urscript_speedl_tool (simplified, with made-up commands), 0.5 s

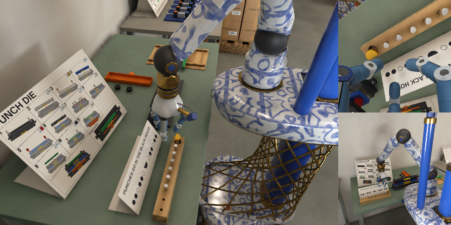R -6 580 570, -2 100 1, -95 -1 -31, 39, tips 0 -27 147, 24 14 147, -24 14 147. Base. Camera 1530, 0 66 75, 100 0 0

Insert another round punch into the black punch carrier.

speedl(in_tool([0.217, 0.075, 0.027, 0.00, 0.02, 0.00]), a=5)
rq_move(185)
set_thumb([0.000, 0.000, 0.000])
set_index([0.000, 0.000, 0.000])
set_middle([0.000, 0.000, 0.000])
set_base([0.000, 0.000, 0.000])
